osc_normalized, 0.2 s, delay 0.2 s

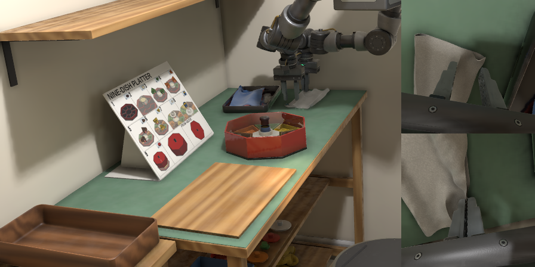R 510 -223 24, 7 -2 -100, 96 26 6, 2. L 466 -58 36, -1 -5 -100, 96 26 -2, 34. Base. Camera -870 1877 695, 65 -69 -31, -74 -66 -10

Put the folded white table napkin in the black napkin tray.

[0.000, 0.000, 0.000, 0.000, 0.000, 0.000, 1.00, -0.007, -0.006, -0.007, 0.000, 0.000, 0.000, 0.37, 0.000, 0.000, 0.000]
